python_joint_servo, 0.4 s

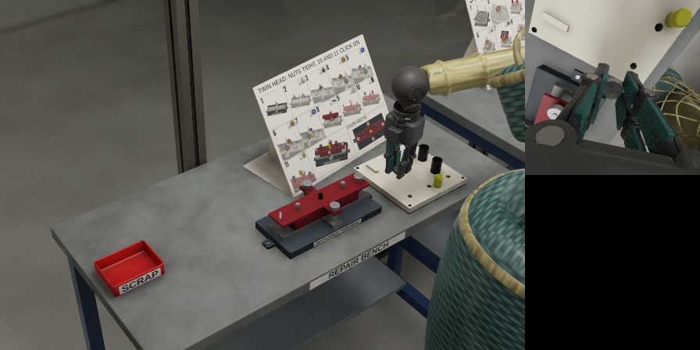R joints 120 67 64 130 -80 -84 -36, 549 -294 108, 0 0 -100, -100 -10 0, 21. Torso joints 611. Base. Camera -318 967 1211, 59 -54 -60, -68 -73 0
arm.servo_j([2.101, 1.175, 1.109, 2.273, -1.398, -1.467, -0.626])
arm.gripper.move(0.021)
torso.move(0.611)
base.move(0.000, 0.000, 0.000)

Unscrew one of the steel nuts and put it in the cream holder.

arm.servo_j([2.055, 1.204, 1.027, 2.287, -1.504, -1.402, -0.431])
arm.gripper.move(0.000)
